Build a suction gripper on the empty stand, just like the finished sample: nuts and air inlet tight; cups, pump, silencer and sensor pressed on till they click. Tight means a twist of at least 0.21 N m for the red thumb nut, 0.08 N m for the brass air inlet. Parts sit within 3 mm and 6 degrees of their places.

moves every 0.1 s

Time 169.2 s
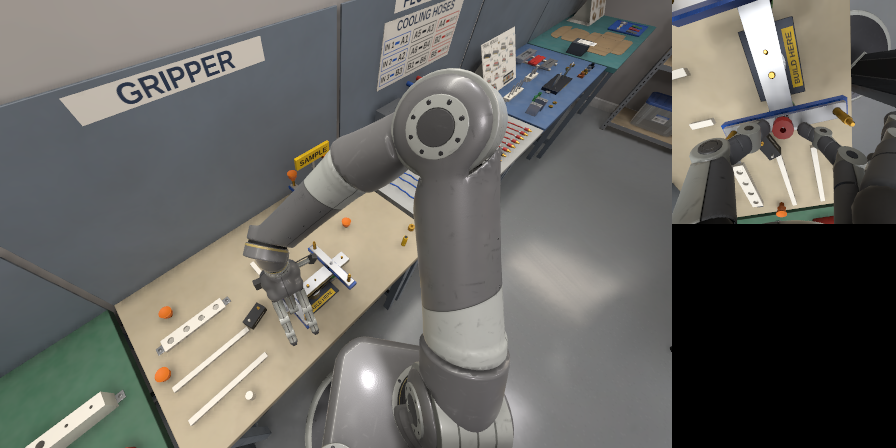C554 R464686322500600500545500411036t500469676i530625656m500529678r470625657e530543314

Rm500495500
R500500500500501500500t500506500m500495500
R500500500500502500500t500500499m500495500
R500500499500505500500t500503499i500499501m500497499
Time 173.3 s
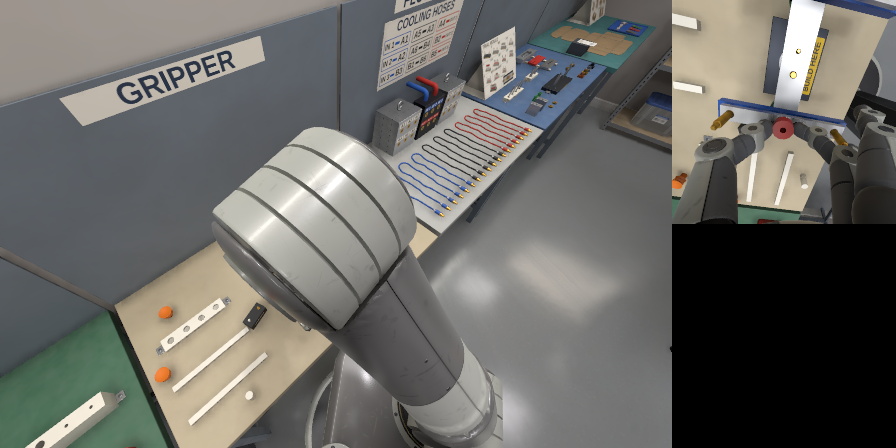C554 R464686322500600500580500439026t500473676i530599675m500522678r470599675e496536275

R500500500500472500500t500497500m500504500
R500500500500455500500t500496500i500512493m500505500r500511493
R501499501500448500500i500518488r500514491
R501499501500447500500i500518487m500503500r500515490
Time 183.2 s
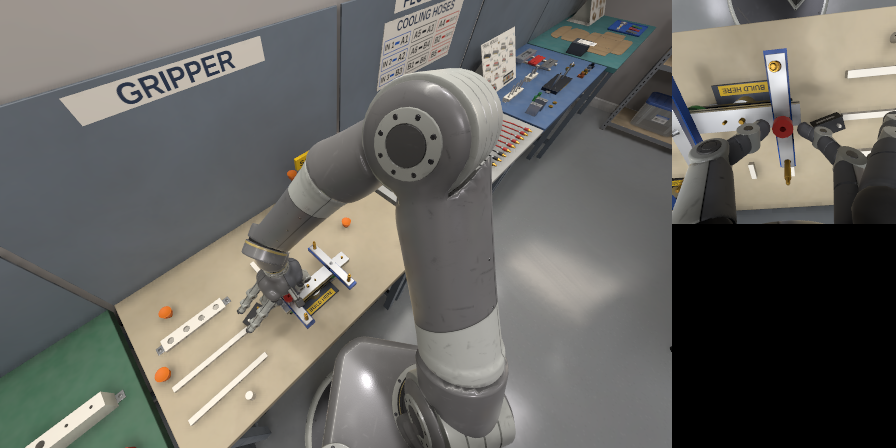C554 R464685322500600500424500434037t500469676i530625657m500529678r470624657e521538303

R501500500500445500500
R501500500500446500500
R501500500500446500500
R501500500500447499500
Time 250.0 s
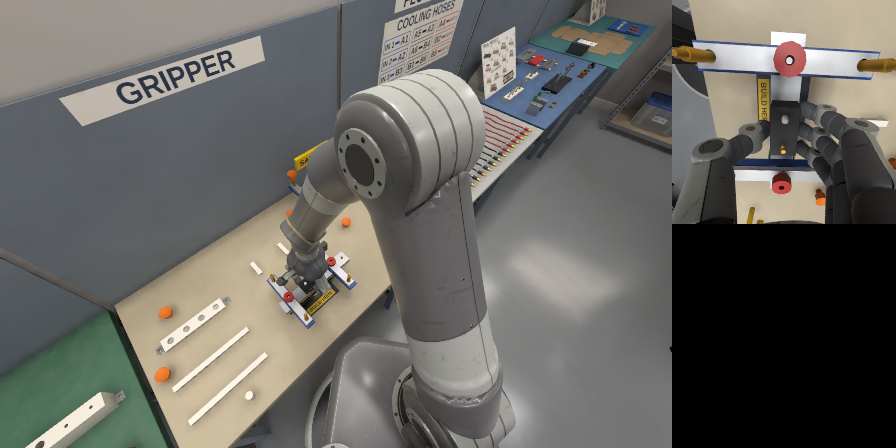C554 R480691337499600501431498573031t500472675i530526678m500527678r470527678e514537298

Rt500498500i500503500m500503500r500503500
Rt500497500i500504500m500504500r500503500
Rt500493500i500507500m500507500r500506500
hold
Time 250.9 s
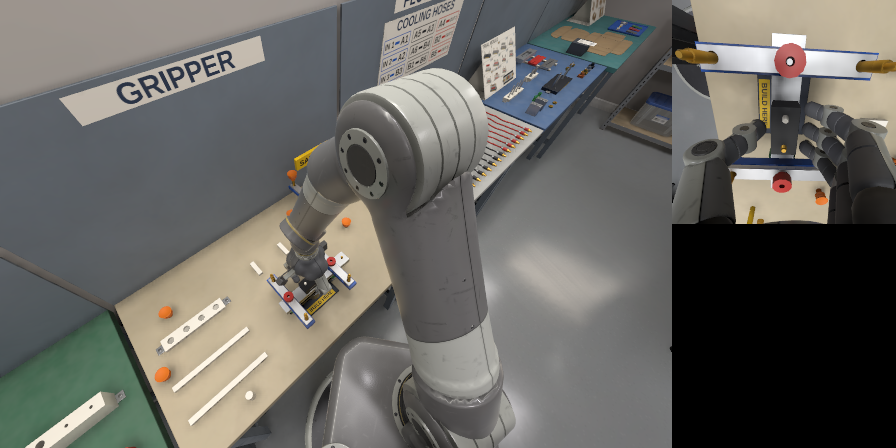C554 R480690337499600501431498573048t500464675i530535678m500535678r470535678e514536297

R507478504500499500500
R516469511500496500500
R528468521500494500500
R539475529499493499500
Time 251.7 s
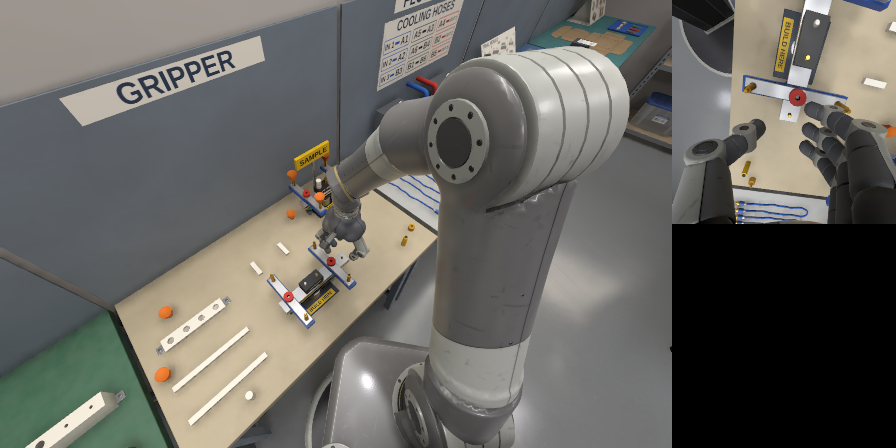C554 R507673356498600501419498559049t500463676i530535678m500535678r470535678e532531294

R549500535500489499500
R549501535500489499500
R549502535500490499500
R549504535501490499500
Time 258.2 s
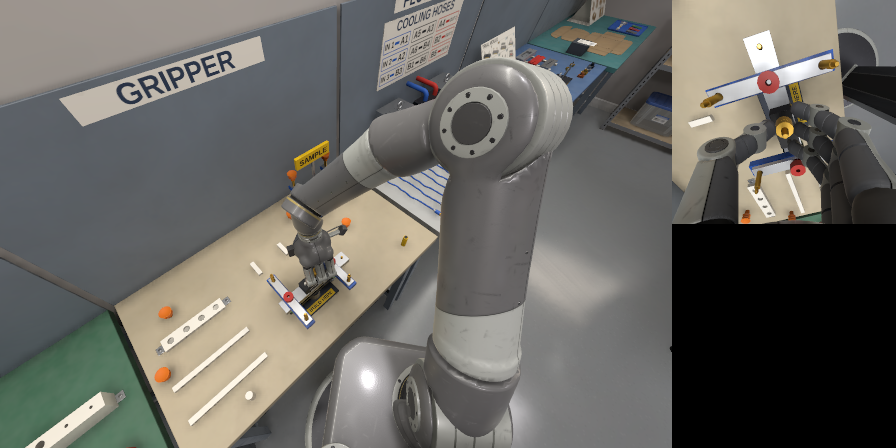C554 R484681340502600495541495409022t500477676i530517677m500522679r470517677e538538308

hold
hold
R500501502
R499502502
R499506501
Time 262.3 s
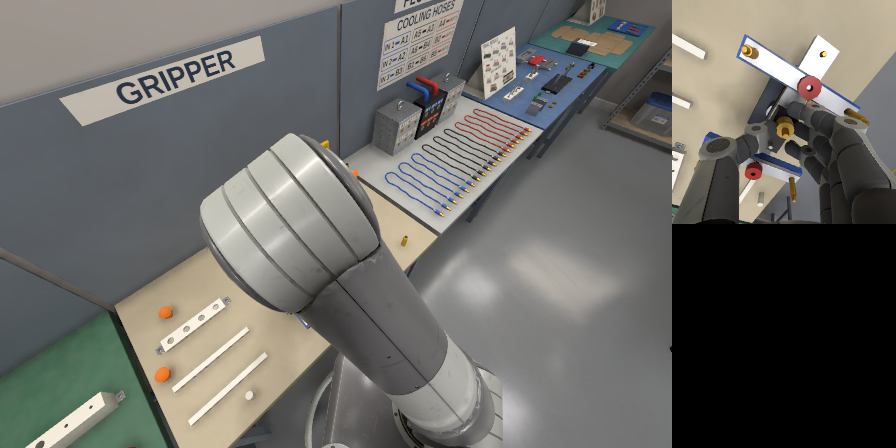C554 R483684341504600498594495467020t500479676i530512676m500522678r470513676e490540278

R501498500500528500500
hold
hold
Rm500487496
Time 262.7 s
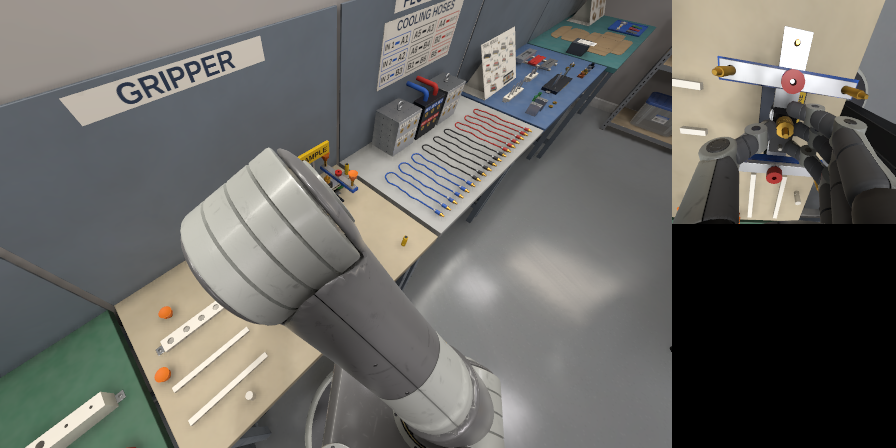C554 R483684341503600496577495436020t500479676i530512676m500522678r470512676e488542277

R500498500500498500500t500505499m500494498
R500497500500494500500t500499500m500501500
R500496499500486500500t500498500i500502500m500502500r500502500
R500495499500468500500t500497499i500504500m500503499r500504500
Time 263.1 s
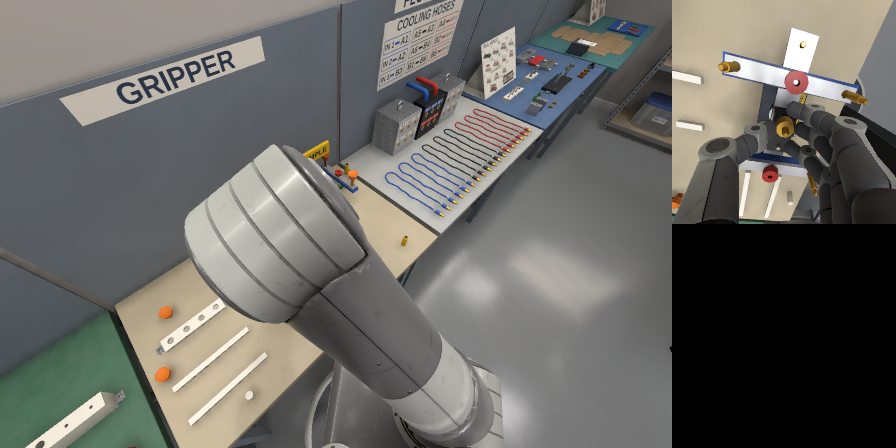C554 R483683341504600497583495445024t500477676i530512676m500524679r470512676e489541277

R500495498500451500500t500496499i500505500m500503499r500505500
R500496499500444499500t500493500i500512501m500506500r500512501
R500498499500443500500i500512502m500503500r500511502
R500500499500443500500i500510502r500510502
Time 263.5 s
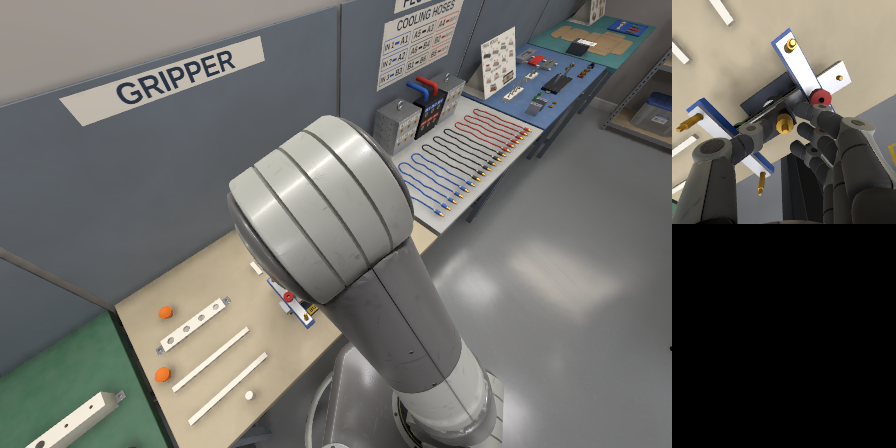C554 R483682341505600500599495511033t500472676i530520676m500528678r470521676e498536280

R501500499500443500500
R501500498500443500500
R501500499500443501500i500502500
R501499500500444501500r500501500
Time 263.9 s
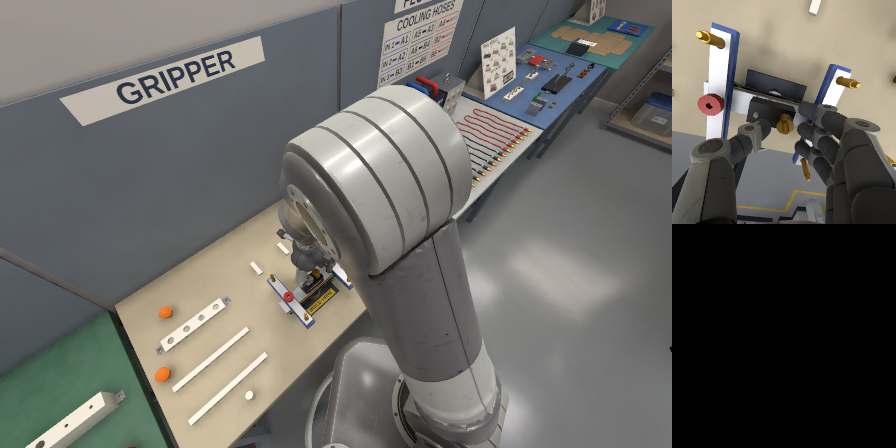C554 R483682340503600505546495589036t500470676i530528678m500529678r470528678e506533284

R502499500500445500500
R502500499500446500500
R501500500500448500500
R501500501500448500500
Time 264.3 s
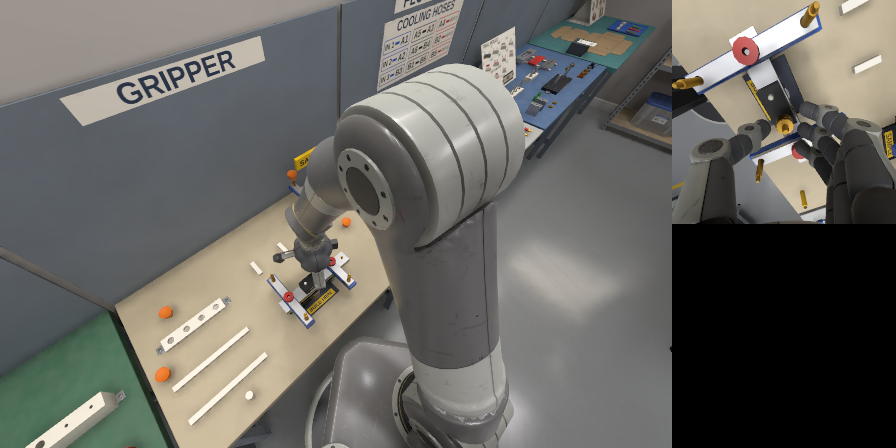C554 R484682340499600505475494597036t500470676i530529678m500529678r470528678e515532288

R502500501499448500500
R502500500499448500500
R501500501500448500500
R500500501500448500500e511502511
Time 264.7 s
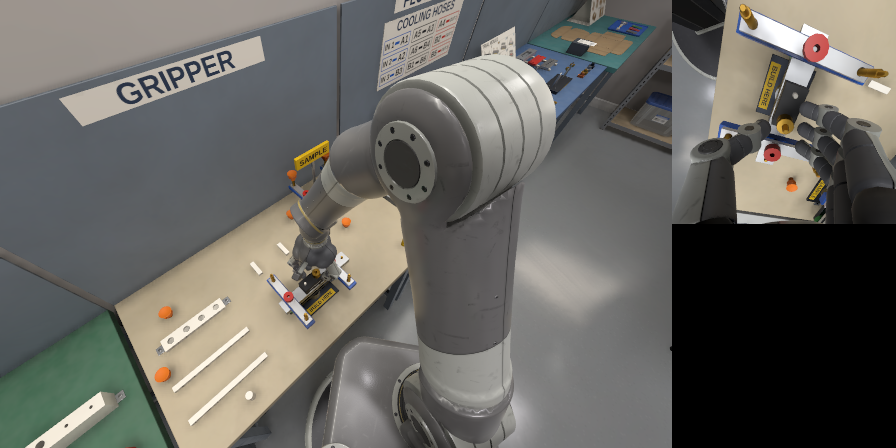C554 R484682340495600502409495540036t500470676i530529678m500529678r470528678e522532293

R500500501500448500500
R500500501500448500500
R500500502499448500500
R500501501499446500500
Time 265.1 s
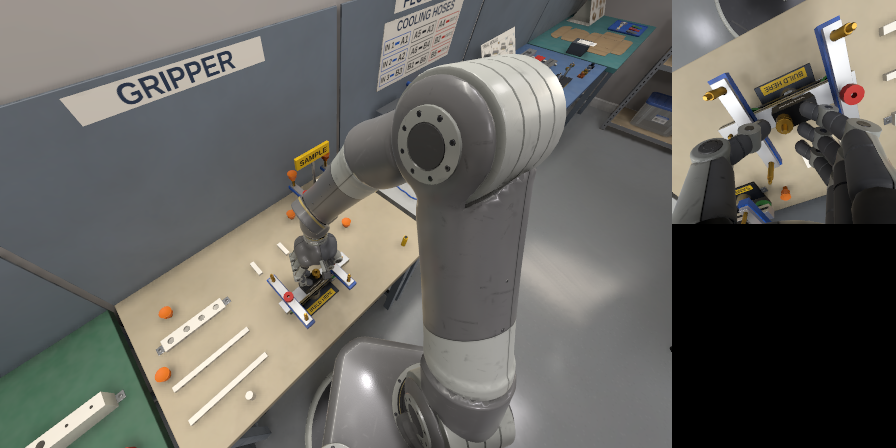C554 R484682341495600498408495462036t500470676i530529678m500529678r470528678e527534298

R499501501500444500500
R499500501500443500500
R499501500500443500500
R499502501500443500500e507506511
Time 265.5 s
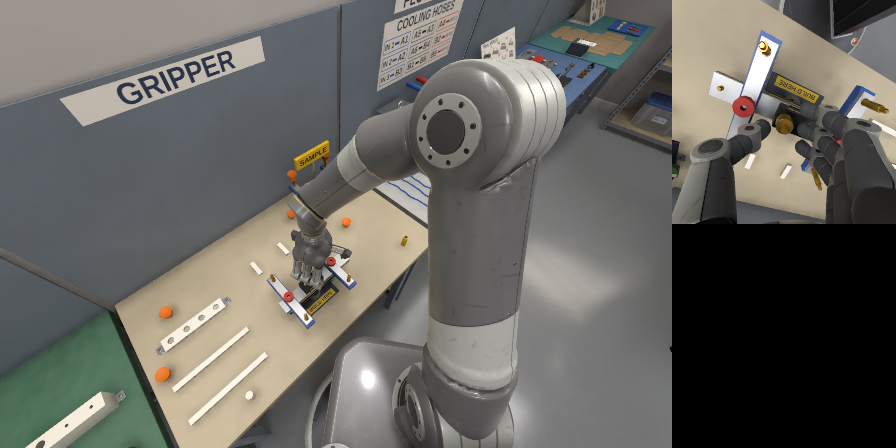C554 R484682341498600495459495409036t500470676i530529678m500529678r470528678e532536304

R499504500500443500500
R499506499500447500500
R499504500500467500500
R500501500
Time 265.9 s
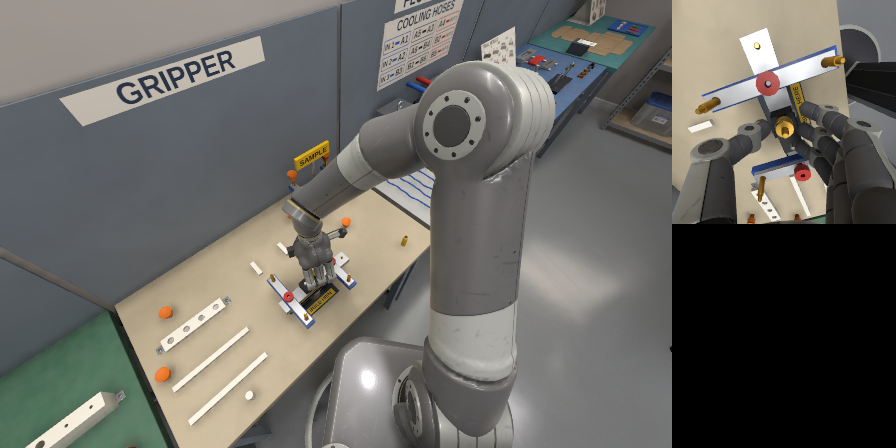C554 R483684341502600495540495408036t500470676i530529678m500529678r470528678e535539309

R500500500500499500500
hold
R500500500t500504500i500496500m500496500r500496500
Rt500510500i500489500m500489500r500489500
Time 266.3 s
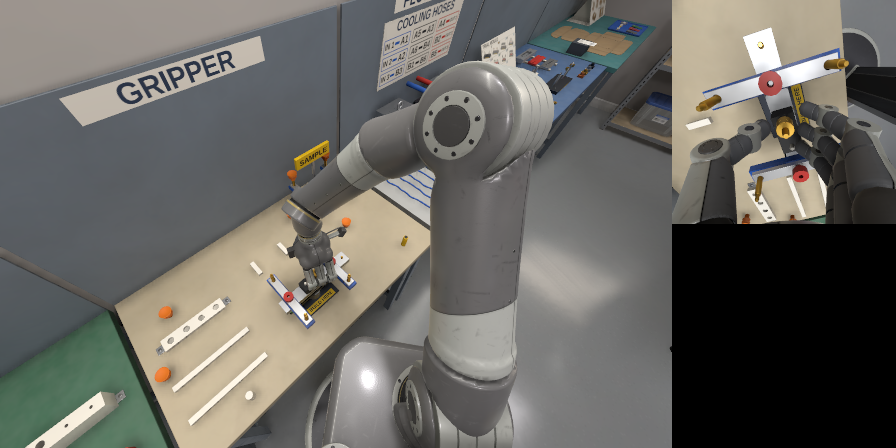C554 R483684341502600495541495409035t500470676i530528678m500528678r470528678e535539309

Rt500504499i500499500m500498500r500499500
Rt500502500i500498500m500498500r500498500
Rt500501500i500499500m500498500r500499500
Rt500506498i500495499m500495498r500495499
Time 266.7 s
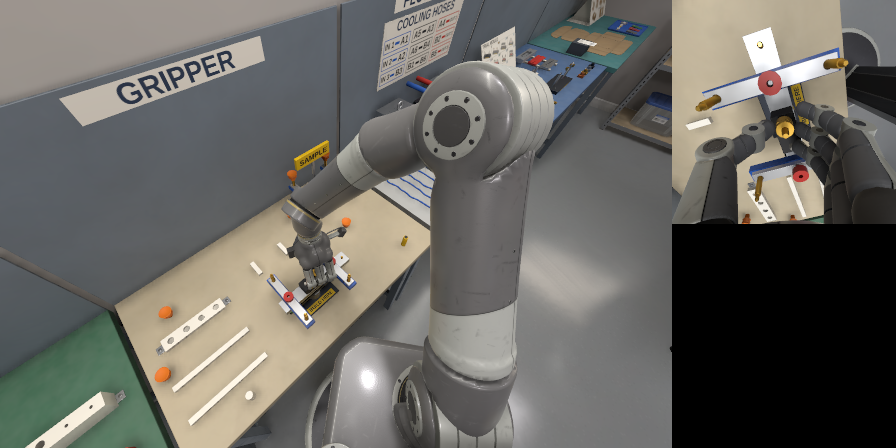C554 R483684341502600495541495409025t500475676i530523678m500524678r470523678e535539309

Rt500511497i500493499m500492498r500493499
Rt500513495i500493498m500491497r500493498
R500500500500502500500t500511496
R501499499500510500500t500511496i500496499m500490497r500497499
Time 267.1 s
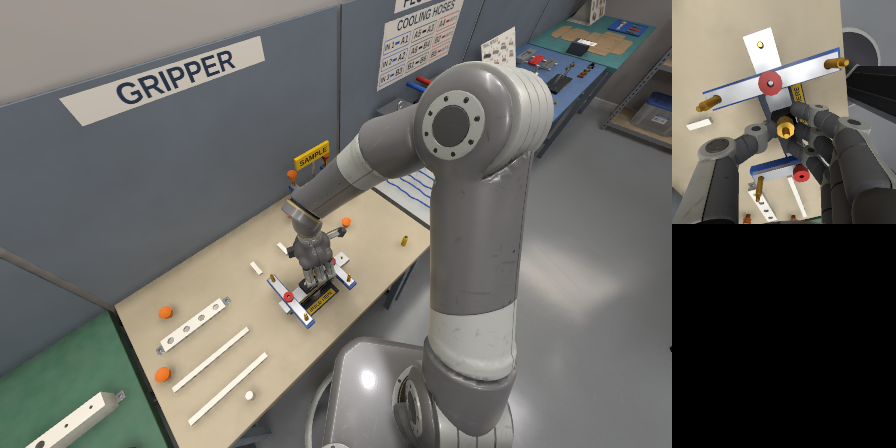C554 R483684341502600495540495408020t500479675i530516676m500523678r470516676e535539309

R501499499500520500500
R501500499500536500500i500499500
R502499499500550500500m500489497r500499500
R502499499500557500500
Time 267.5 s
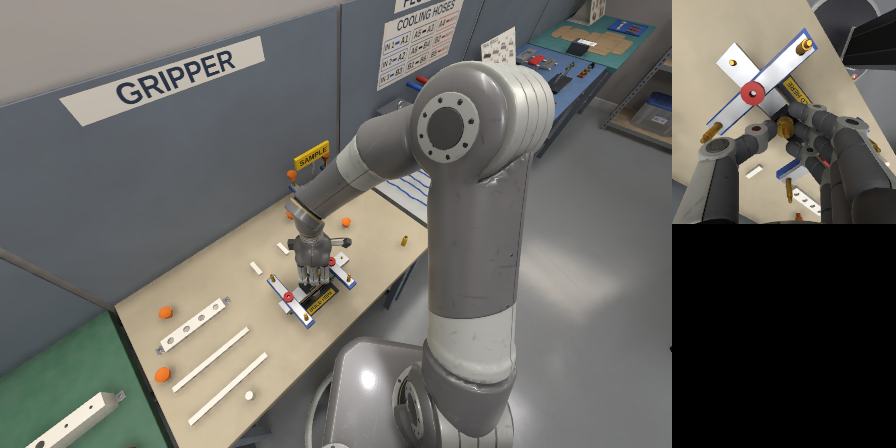C554 R484684341500600495489495401020t500480675i530514676m500523678r470514676e533538306

R501500498500558500500e488493486
R501500498500557500500r500499500
R501499498500556500500
R500499498500556500500
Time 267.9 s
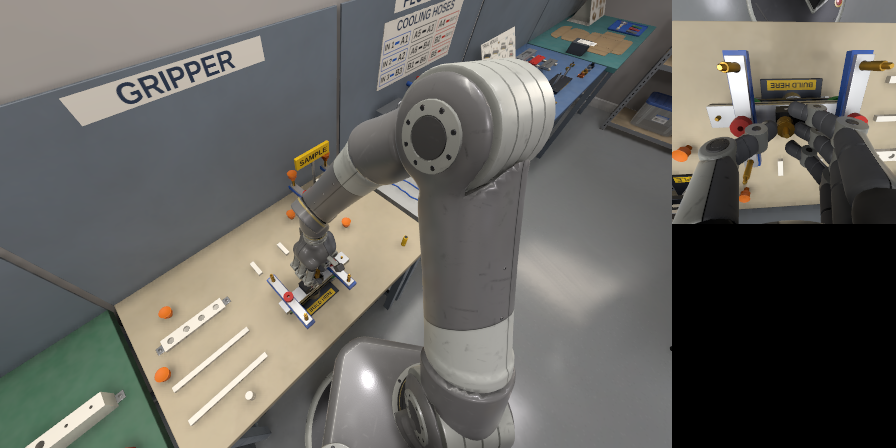C554 R484684341496600496423495436020t500480675i530514676m500523678r470513676e528535301

R500500498500555500500
R499500498500554500500
R499499498500553500500
R499499499500553500500
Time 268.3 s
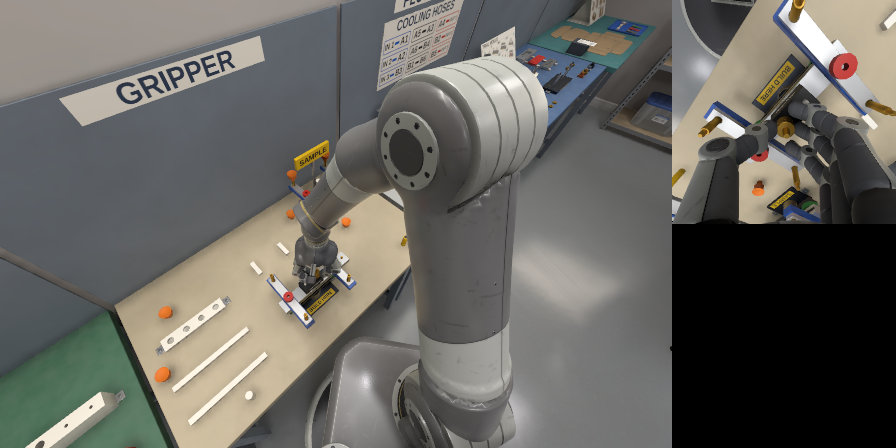C554 R484684340495600501403495524020t500480675i530514676m500523678r470513676e522533296

R499500499500552499500
R499500499500551499500
R498499499501551500500e479499485
R498499500501552500500
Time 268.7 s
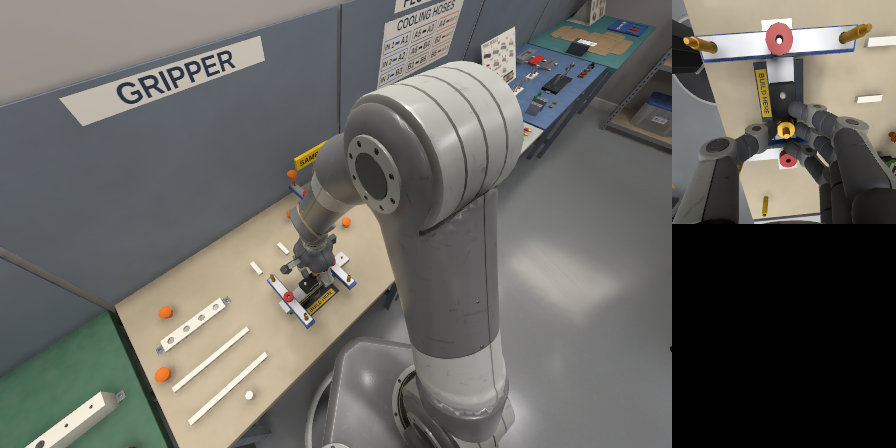C554 R484684340497600504449495586020t500480675i530514676m500523678r470513676e514533290

R498500500500553500500
R499500501500554500500
R499499501500555499500
R499500501500556499500
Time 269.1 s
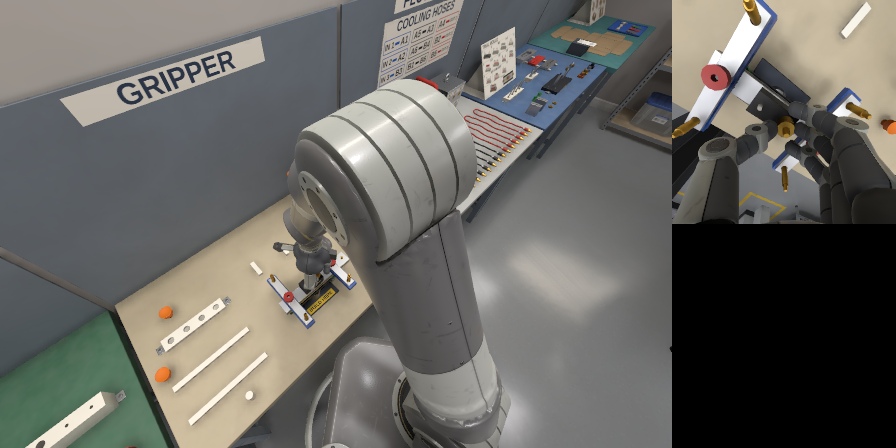C554 R483684340501600505529495595020t500480675i530514676m500523679r470513676e505534285

R499500501500557500500
R500499501500557500500
R500500502500557500500
R500500502500556500500
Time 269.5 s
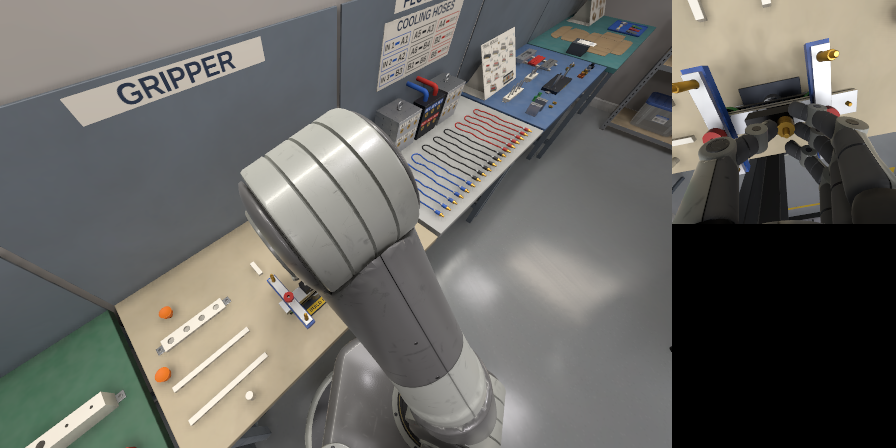C554 R483684340505600502592495539020t500480675i530514676m500523678r470513676e497537281

R501500501500557500500e477511488
R501500501500557500500t500510497i500499500m500488497
R501500501500557499500
R502500501500547500500
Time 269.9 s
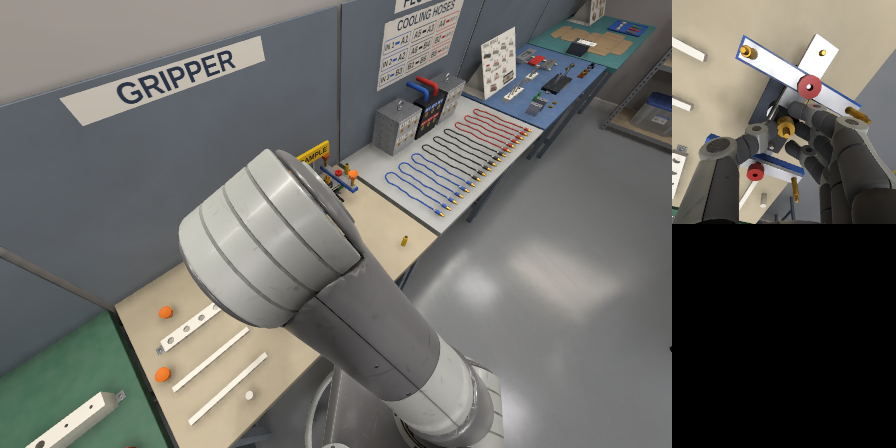C554 R483684341505600498593495465020t500480675i530514676m500523679r470513676e487542276

R501500500500525500500t500511496m500487496r500499500
hold
hold
Rt500509497i500499500m500488497
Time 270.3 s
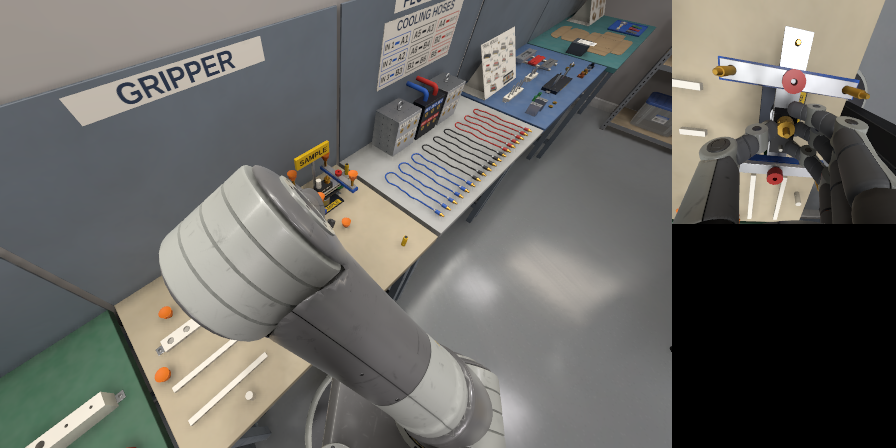C554 R483684341504600497577495436020t500480675i530513676m500523679r470512676e484544275

R501500499500498500500t500504499m500495499
R501499499500494500500t500499500i500501500m500501500r500501500
R501498499500486500500t500498500i500503500m500502500r500503500
R501496499500468500500t500497499i500504500m500503499r500504500
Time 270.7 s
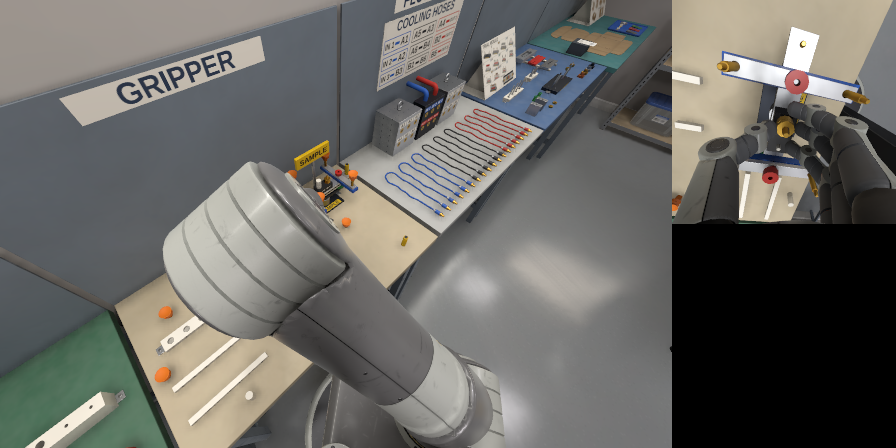C554 R483684341504600497581495441023t500478676i530513676m500524679r470513676e486543275

R500495499500451500500t500497499i500505500m500504499r500505500
R500496499500444500500t500492500i500511501m500506500r500511501
R500497499500443500500t500493501i500511502m500503500r500511502
R500499499500443500500m500501500r500509502
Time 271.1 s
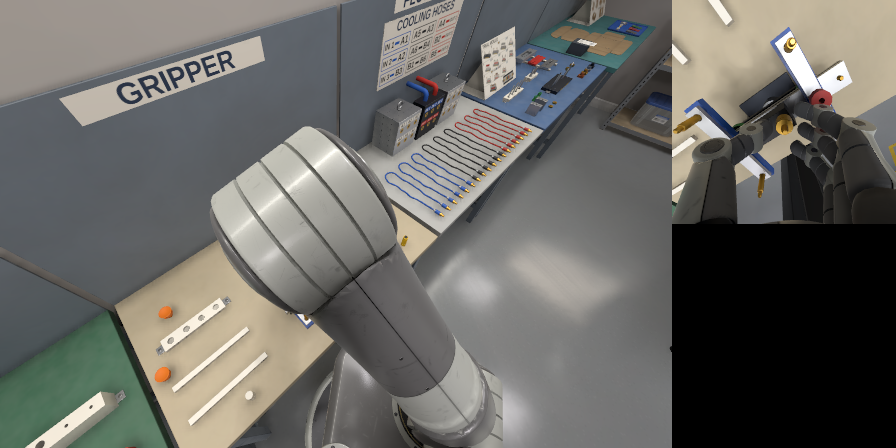C554 R483682341505600500599494511033t500473675i530521676m500529679r470521676e495537278

R501499499500443500500i500505501r500505501
R501500498500443500500
R501500499500443500500r500502500
R501499500499444500500
